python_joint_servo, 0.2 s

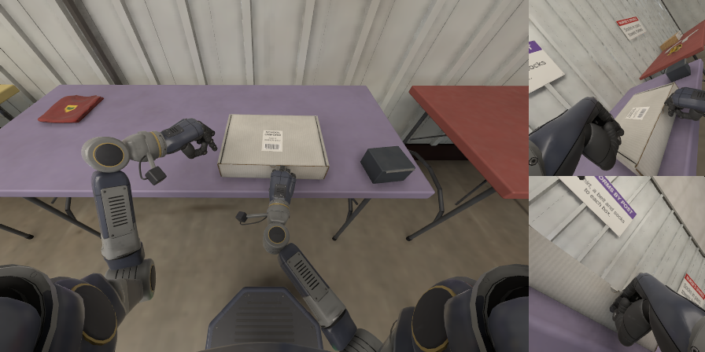R joints 35 -6 -72 96 85 44 -93, 515 -48 42, 81 -12 -58, 57 -9 82, 0, tips 21 44 80, 17 46 124, 6 44 74, -10 40 66, -22 39 59. L joints 41 31 -27 113 64 -81 -28, 497 145 186, 38 -39 -84, -59 60 -54, 0, tips 21 -44 80, 18 -47 124, 6 -44 74, -10 -40 66, -22 -39 60. Torso joints 451. Base. Camera 107 1 560, 61 0 -79, 0 -100 0
right.servo_j([0.614, -0.109, -1.253, 1.674, 1.488, 0.775, -1.629])
right.gripper.move(0.000)
right.move_thumb(0.021, 0.044, 0.080)
right.move_index(0.017, 0.046, 0.124)
right.move_middle(0.006, 0.044, 0.074)
right.move_ring(-0.010, 0.040, 0.066)
right.move_little(-0.022, 0.039, 0.059)
left.servo_j([0.713, 0.541, -0.477, 1.976, 1.122, -1.407, -0.489])
left.gripper.move(0.000)
left.move_thumb(0.021, -0.044, 0.080)
left.move_index(0.018, -0.047, 0.124)
left.move_middle(0.006, -0.044, 0.074)
left.move_ring(-0.010, -0.040, 0.066)
left.move_little(-0.022, -0.039, 0.060)
torso.move(0.451)
base.move(0.000, 0.000, 0.000)

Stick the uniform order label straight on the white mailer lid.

right.servo_j([0.623, -0.065, -1.293, 1.663, 1.531, 0.810, -1.637])
right.move_thumb(0.021, 0.044, 0.081)
right.move_index(0.016, 0.050, 0.125)
right.move_middle(0.006, 0.044, 0.075)
right.move_little(-0.022, 0.039, 0.060)
left.move_index(0.018, -0.047, 0.125)
left.move_middle(0.006, -0.043, 0.074)
left.move_little(-0.023, -0.039, 0.059)
